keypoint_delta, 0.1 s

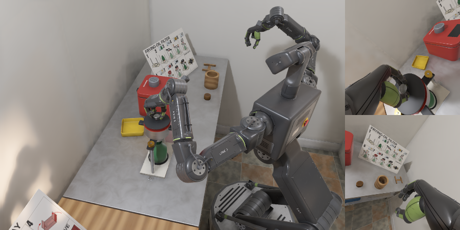R 441 705 1435, 1 100 -1, -58 1 82, 25, tips 15 27 124, 24 67 125, 6 67 125, -10 40 66, -21 39 59. L -68 771 907, 0 100 2, 85 1 -53, 19, tips 15 -29 124, 24 -61 126, 6 -64 125, -10 -43 56, -22 -41 51. Base. Camera 1049, 0 65 76, 100 0 0

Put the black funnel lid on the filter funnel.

R500500500t500499500i500500500m500500500r500500500l500500500 L500504500488500508513500492t502483495i498509497m500508497r500500500l500500500
